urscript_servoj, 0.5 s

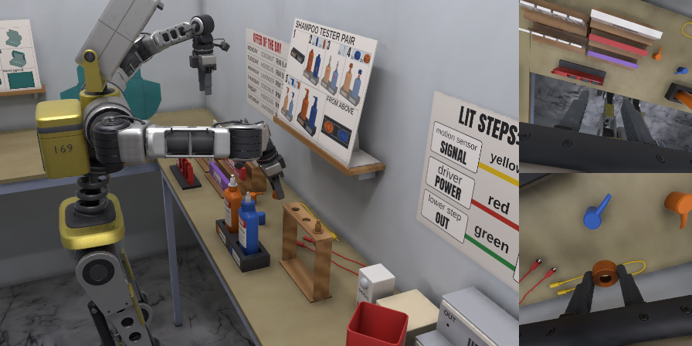R joints 91 24 -106 91 -108 69 -103, 520 -81 100, 30 -2 -95, 7 100 0, 35. L joints 116 56 -88 106 -68 109 -122, 389 252 352, 0 0 -100, 7 -100 0, 48. Torso joints 475. Base. Camera -17 -1375 793, 31 86 -41, 94 -35 0
servoj([1.5800, 0.4162, -1.8454, 1.5880, -1.8802, 1.2105, -1.8028]) # right
rq_move(175) # right
servoj([2.0325, 0.9810, -1.5283, 1.8465, -1.1954, 1.8991, -2.1355]) # left
rq_move(143) # left
set_torso([0.475])
set_base([0.000, 0.000, 0.0000])

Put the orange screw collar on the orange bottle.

servoj([1.8034, 0.7627, -1.7194, 2.0760, -1.6378, 1.2916, -2.3145]) # right
rq_move(204) # right
